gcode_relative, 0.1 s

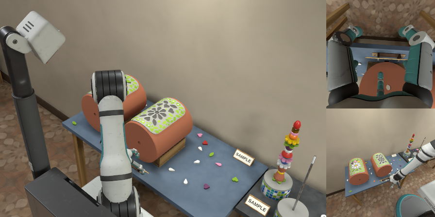R 392 308 68, 33 0 -94, 72 64 26, 134, tips 0 -74 147, 70 -23 147, 44 61 147, -44 61 147, -71 -23 147. Base. Camera -403 -521 1298, 62 50 -61, 65 -76 4

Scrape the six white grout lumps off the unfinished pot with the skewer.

G91 G1 X2.2 Y0.1 Z-0.2 A-2.2 B0.4 C7.2 S119.3
M100 (thumb) 0.0 2.0 0.0
M100 (index) -3.1 2.0 0.0
M100 (middle) -1.7 -2.4 0.0
M100 (ring) 1.7 -2.6 -0.1
M100 (little) 3.7 0.9 -0.1
